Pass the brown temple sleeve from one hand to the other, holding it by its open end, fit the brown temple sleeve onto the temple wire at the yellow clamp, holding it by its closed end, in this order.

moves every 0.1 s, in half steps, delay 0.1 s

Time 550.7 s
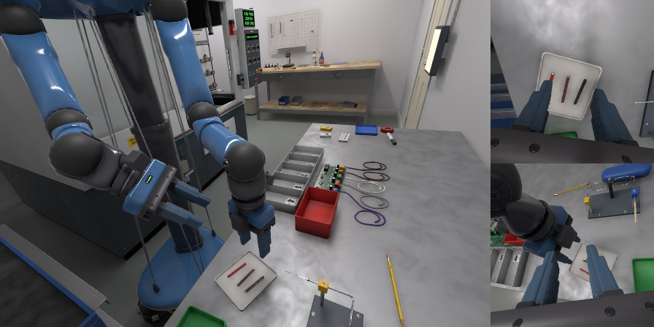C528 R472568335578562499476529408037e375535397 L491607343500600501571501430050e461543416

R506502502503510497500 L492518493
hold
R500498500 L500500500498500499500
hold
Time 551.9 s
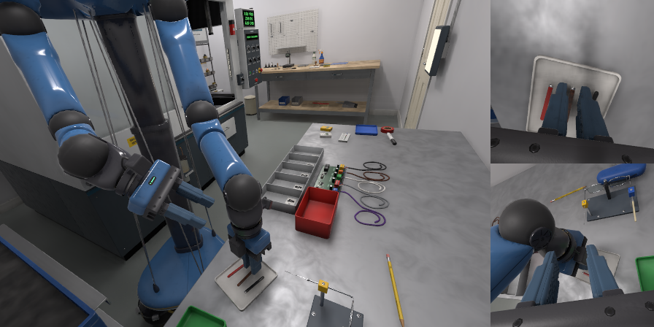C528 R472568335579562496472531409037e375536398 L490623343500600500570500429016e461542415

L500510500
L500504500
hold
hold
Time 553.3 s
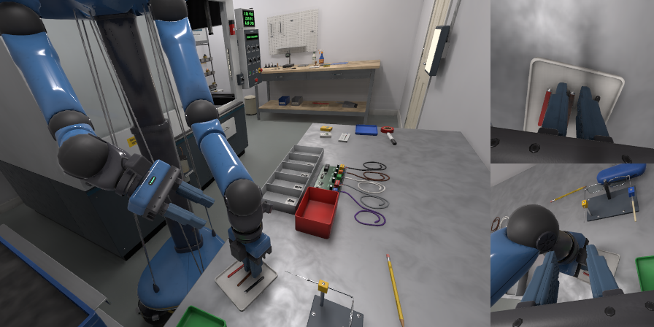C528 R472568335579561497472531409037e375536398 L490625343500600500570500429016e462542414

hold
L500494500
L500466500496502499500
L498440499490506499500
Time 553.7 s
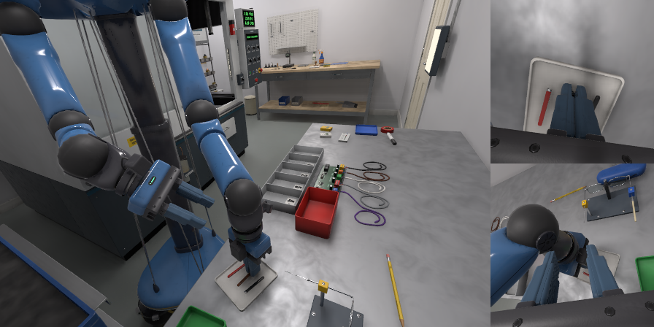C528 R472568335579561497472531409037e375536398 L490624343500600500570500429005e462542414

L500446497482512500500
L501464496474516499500
L500472494471516496500
L501472493470516498500
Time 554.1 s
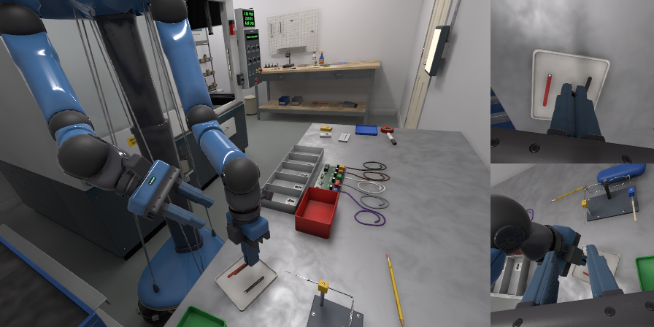C528 R472568335579561497472531409037e375536398 L490614342500599487564490424005e459548423

L501472493470518498500
L500472494469518497500
L498472493469518497500
L500470494470518498500
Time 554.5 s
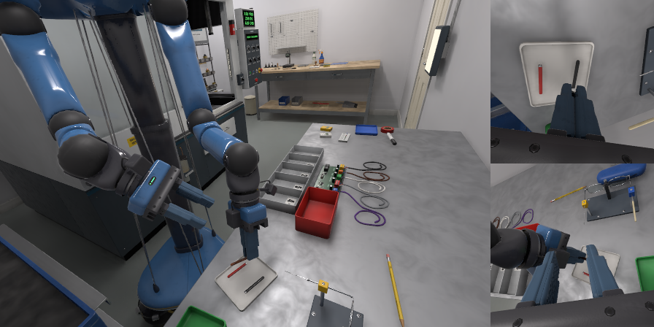C528 R472568335579561497472531409037e375536398 L490607340499594465553470421005e456553434

L501468496470518498500
L500468494469518497500
L501468493469516497500
R502502501 L501470496470516498500
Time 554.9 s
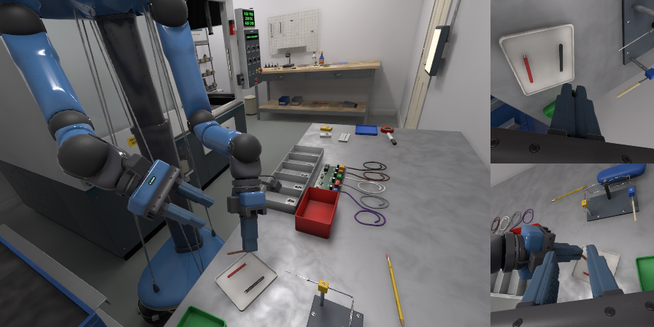C528 R472568335579561497472531409037e375536398 L490601339495583444542451423005e454555442

R505506504 L501470496470518498500
R508510507503500500500 L501470496470518498500
R512514510506500500500 L503470497470518498500
R517520514506502500500 L506468500470518498500
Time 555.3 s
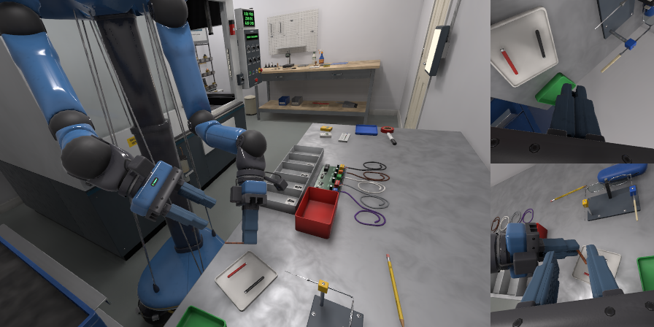C528 R473569335579561497472531409037e375535398 L490594338488569428531434432005e453557447

R518520516505502497500 L508468499470518498500
R515520516505500497500 L510472501470518498500
R514518512504500498500 L511478502471516496500
R512516510504500498500 L511482502476512497500
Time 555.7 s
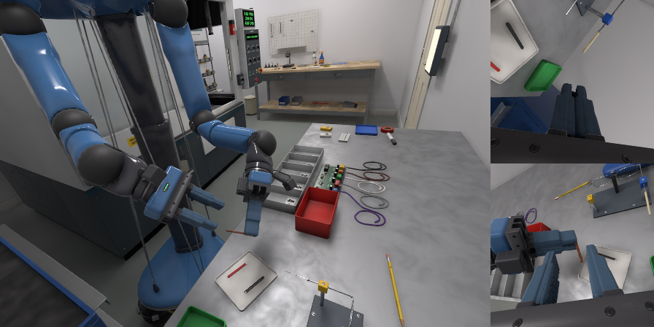C528 R477574339580560499472536411037e377535398 L492587338478551417521419445005e454557449

R509512508504500498500 L510488504483510498500
R506508505 L507492504489506498500
R503504503
R500502503 L500500500497502500500
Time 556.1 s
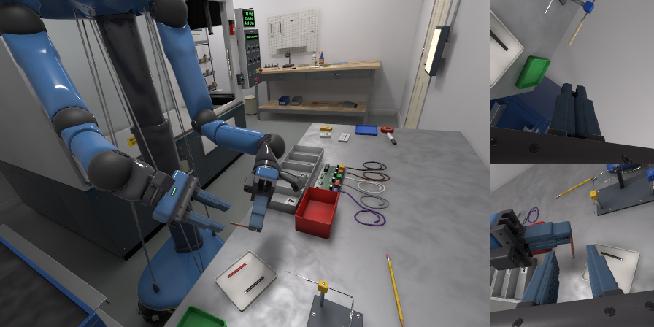C528 R479577340580560501472538412037e378534398 L494584339473539412516412456005e456557449

hold
L500500500500500500500
R500500500500500500481
R507504501
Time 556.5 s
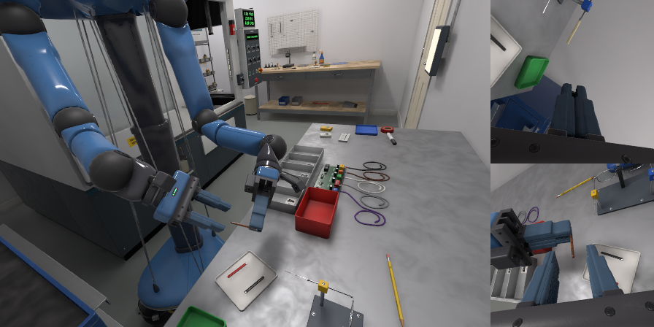C528 R479577341580560501472538412037e378534398 L494585339472538412515411457005e456557448

R516510500
R523516501
R527518500
R527518500499502502500
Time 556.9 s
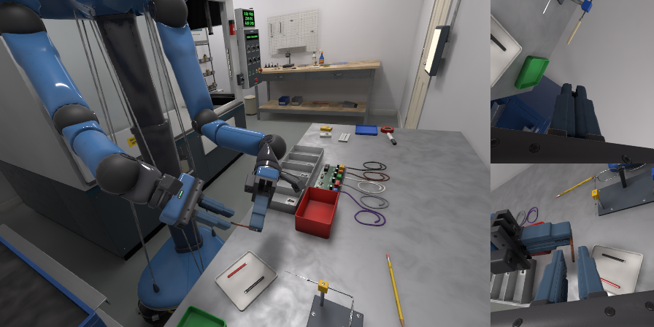C528 R482579341580559501472538412018e381531397 L494585339472538412515411457005e456557448

R524516500
R517512502
R510508501
R504504501
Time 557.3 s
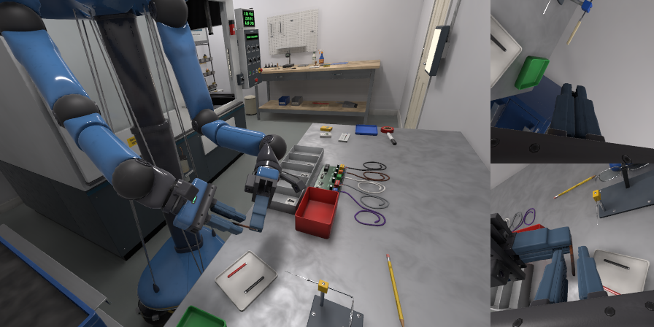C528 R488583341580560500472538412018e386525394 L494585338472538412515411457005e456557448

hold
R500500500
R500500500500500500483
hold
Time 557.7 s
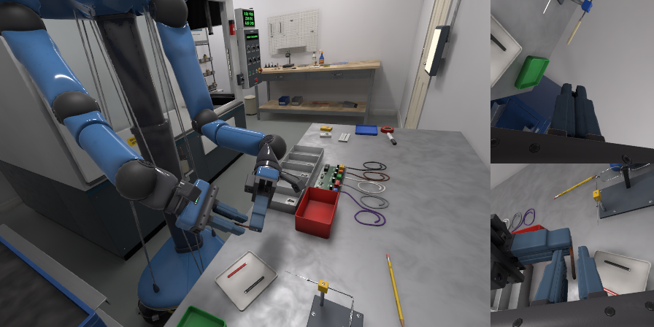C528 R488584341580560500472538412018e387523394 L494585338472538412515411457005e456557448

hold
hold
hold
hold
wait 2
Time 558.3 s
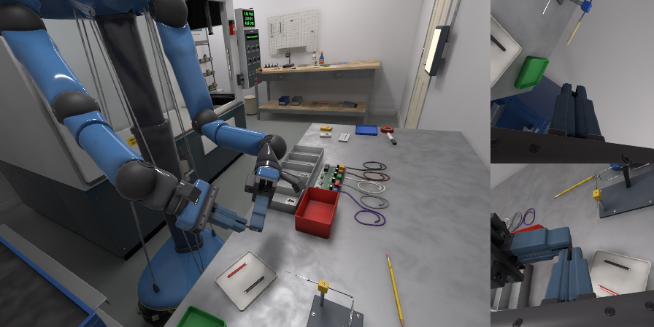C528 R488584341580560500472538412003e387523394 L495585338472538412516411457005e456557448

L499500502500500500511
hold
hold
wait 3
L500496506500500500510
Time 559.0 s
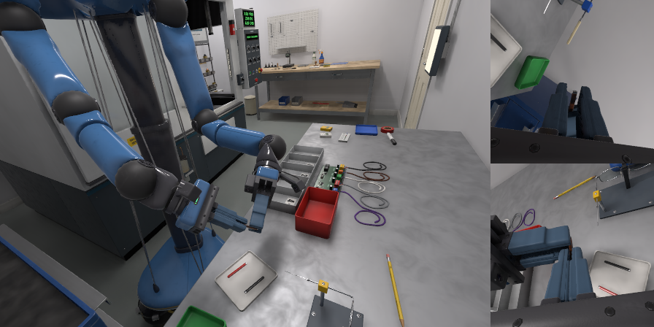C528 R488584340580560500472538412003e387523394 L494585339472538412516411457016e456557448

L502494513
R504488498496502499500 L507490525
R510468495489506498500 L513482537
R514452493483508496500 L521466542503504500540
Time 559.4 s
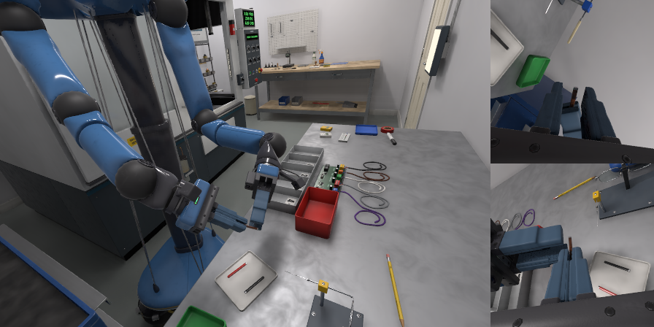C528 R489583340580560499471537412003e387524394 L495584341472538412516411456026e455557450

R514446493481508494500 L536446541507508501540
R514446491481510494500 L546428527510512501530
R515448489483510496500 L550422509510512501500
R516450490483510496500 L552420498511512502500
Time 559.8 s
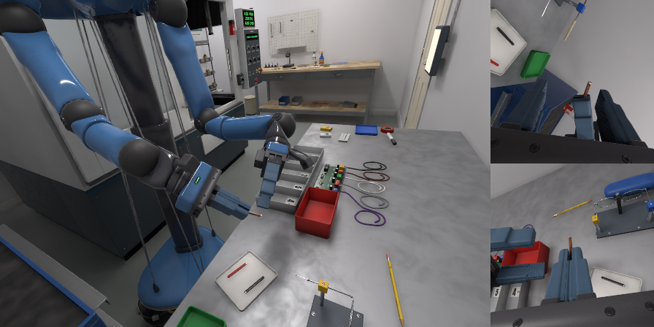C528 R491572338582556485466526409003e385530400 L502573350468542415513413452069e459556449

R515448489481510494500 L553420491511512502500
R514448491481510497500 L552420486510512501500
R514446493481510497500 L549420487510512501500
R514444493481510494500 L548418484510512501500
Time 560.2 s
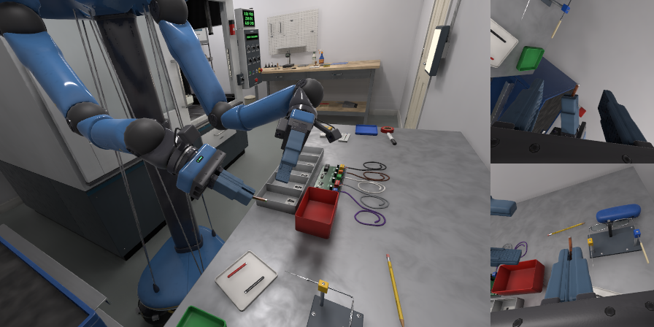C528 R495561336581551472460514409003e385532404 L514555348460548422510418444070e475549439

R514448493481508494500 L550418482510512501500
R512450492483508496500 L550420482510512501500
R511454491486508498500 L550422482510512501500
R510462495491504498500 L545426481510510501500
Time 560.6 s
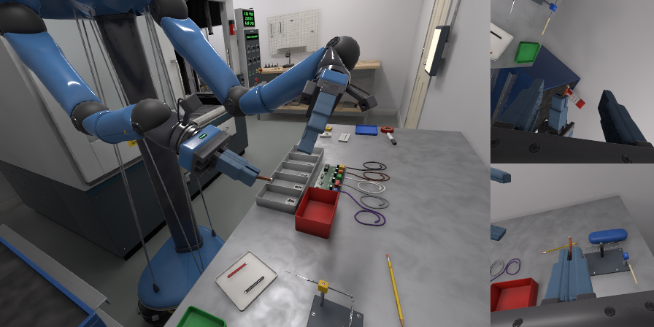C528 R498548334581543459454502411003e387532406 L526536344452554431504423437070e495531426

R507472498496502499500 L541432483510508501500
R503484500 L533446486507508501500
R500492500 L522460490504506501500
L512476495
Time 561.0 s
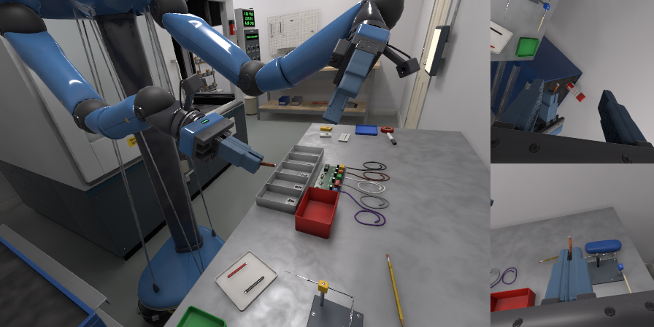C528 R499543334580541456452500412003e388531406 L534522340447558438501427432070e505516419

L505488497501500498500
hold
hold
hold
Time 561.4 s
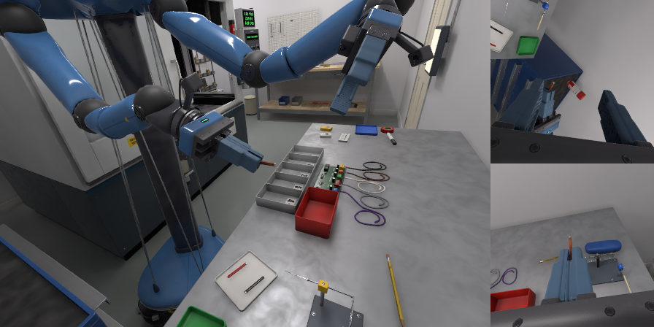C528 R499543334580541456452500412003e388531406 L536520340447558439500428431070e506514419

R500502500 L500502500
R500508500e500508500 L500508500e500508500
R500516500e500518500 L499516502e500518500
R500524500e500528500 L499526502e500528500
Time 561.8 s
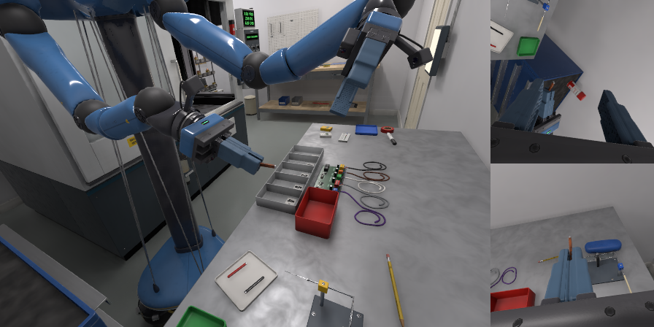C528 R499544334580541456452500412003e388532406 L536522340447558439500428431070e506515419

R500532500e500536500 L500534500e500534500
R500540500e500540500 L500542500e500540500
R500548500e499542502 L500546500e499542502
R500550500e499542502 L500548500e499542502
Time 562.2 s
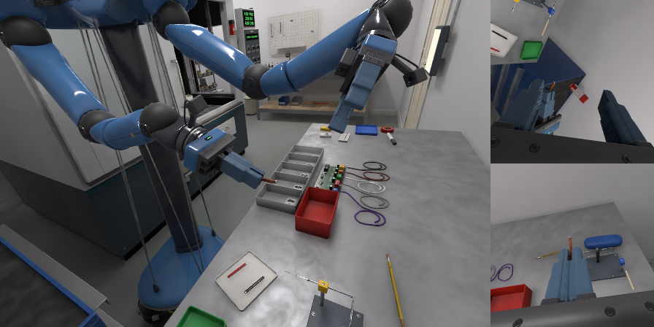C528 R499554333580541456452500412003e388541406 L536531340447558439500428431070e505525419

R499544502e500542500 L500544500e500542500
R499542502e500542500 L499542502e500542500
R499538502e500540500 L499536502e500540500
R500538500e500540500 L500538500e500538500
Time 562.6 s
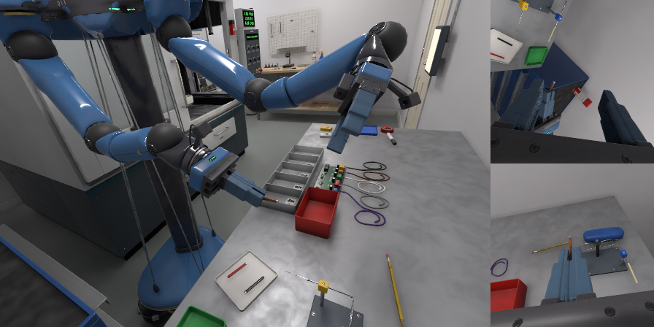C528 R499563334580541456452500412003e388548406 L535540340447558439500428431070e505532419

R500540500e500540500 L500540500e500540500
R500538500e500540500 L500540500e500540500
R500536500e500540500 L500536500e500538500
R499540502e500540500 L499538502e500540500
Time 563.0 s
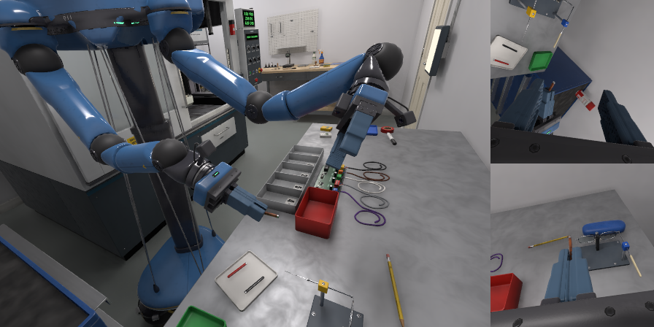C528 R499571334580541456452500412003e388557406 L536549340447558439500428431070e505541419

R499538502e500540500 L499538502e500540500
R500536500e500540500 L499538502e500538500
R500538500e500540500 L500538500e500538500
R500540500e500540500 L500538500e500538500
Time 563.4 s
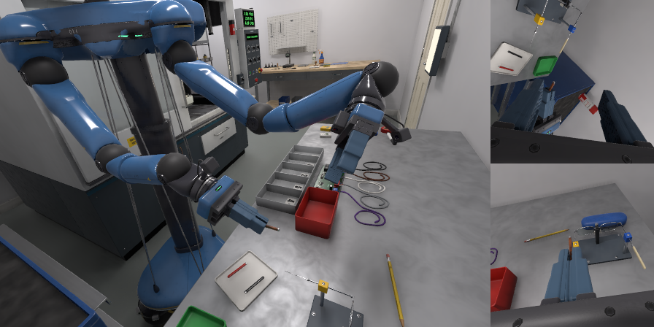C528 R499580334580541456452500412003e388566406 L535558340447558439500428431070e505550419

R500540500e500540500 L500540500e500540500
R499538502e500540500 L500538500e500540500
R499538502e500540500 L499538502e500538500
R500538500e500538500 L499538502e500538500
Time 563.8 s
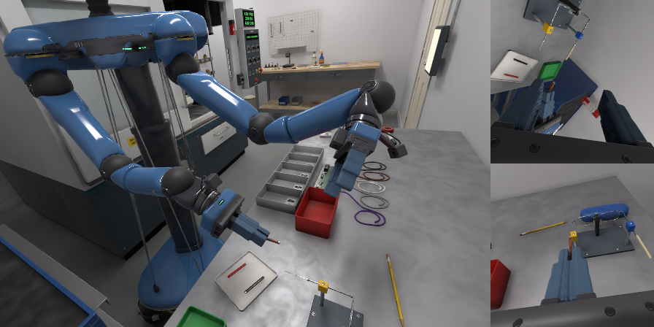C528 R499589334580541456452500412003e388575406 L536566340447558439500428431070e505558419

R500538500e500538500 L500538500e500538500
R500536500e500540500 L500536500e501538498
R499538502e500542500 L500538500e500540500
R500540500e500540500 L499540502e500540500
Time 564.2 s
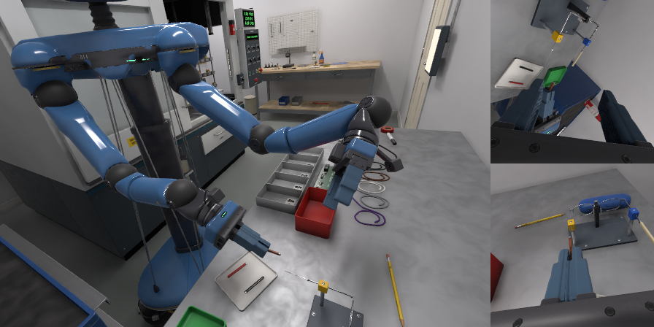C528 R499597334580541456452500412003e388583406 L536575340447558439500428431070e505567419

R500540500e500540500 L499538502e500540500
R500536500e500540500 L500536500e501538498
R499532502e500540500 L500532500e501536498
R500522500e501534498 L500524500e501532498
